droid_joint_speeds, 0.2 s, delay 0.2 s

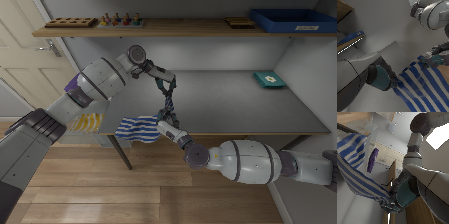R joints 61 47 -88 129 -55 -52 26, 587 1 1006, 99 -5 -9, 7 96 27, 0, tips 18 40 153, 29 54 152, 6 57 152. L joints 74 31 -55 88 92 -71 -44, 720 -1 1010, 0 -15 -99, -4 99 -15, 0, tips 23 -49 155, 31 -67 156, 4 -58 153. Torso joints 521. Base. Head 0 49. Camera 164 0 1492, 66 0 -75, 0 -100 0

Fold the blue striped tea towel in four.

[0.01, -0.01, 0.00, 0.01, 0.02, -0.01, -0.02, 1.00, 0.000, 0.000, 0.000, 0.000, 0.000, 0.000, 0.000, 0.000, 0.000, 0.00, 0.00, 0.00, 0.00, 0.00, 0.00, 0.00, 1.00, 0.000, 0.000, 0.000, 0.000, 0.000, 0.000, 0.000, 0.000, 0.000, 0.000, 0.000, 0.000, 0.00, 0.00, 0.00]
